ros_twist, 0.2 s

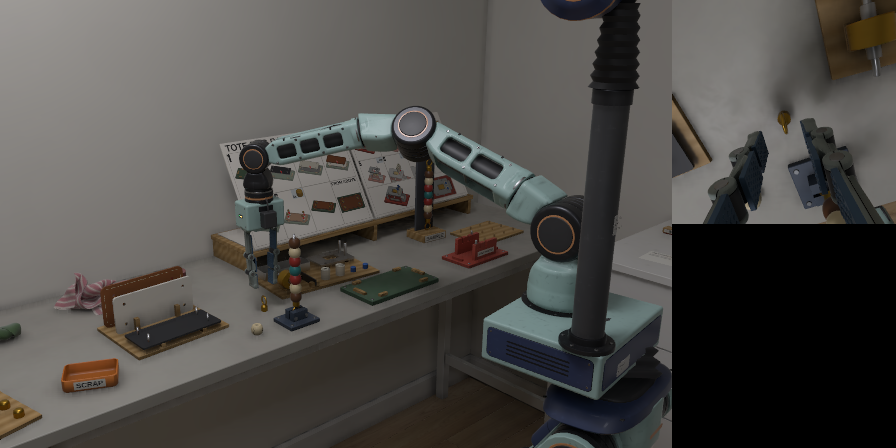R 656 210 86, -1 1 -100, -21 -98 0, 36. Base. Camera -505 1171 677, 66 -69 -30, -72 -69 -1

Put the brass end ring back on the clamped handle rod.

twist: {linear: {x: -0.004, y: 0.000, z: -0.008}, angular: {x: 0.00, y: 0.00, z: 0.00}}
gripper: {position: 0.036}
cmd_vel: {linear: {x: 0.000, y: 0.000}, angular: {z: 0.00}}
